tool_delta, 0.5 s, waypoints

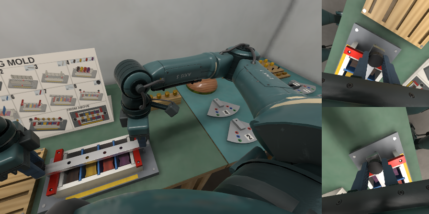R -56 360 238, 0 100 0, 12 0 -99, 27. L -318 361 151, -1 100 0, -57 0 82, 27. Base. Camera 469, 0 69 72, 100 0 0

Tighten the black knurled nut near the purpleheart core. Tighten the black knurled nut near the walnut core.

R500500499500500627473 L501501499501500627473 B500500500
